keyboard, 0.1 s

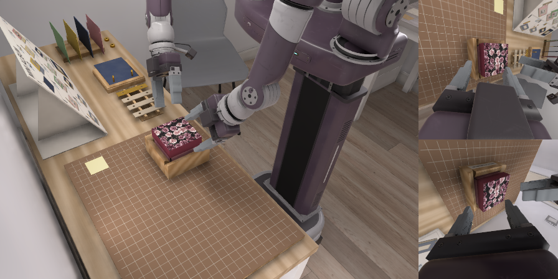R -94 594 764, 12 73 -67, 63 -58 -52, 72. L -14 593 641, -58 77 28, -30 -52 80, 72. Base. Camera 743, 2 69 72, 100 -3 0

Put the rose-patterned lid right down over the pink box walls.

R> a1 r15 w12 z22 L> d11 r14 s6 z22
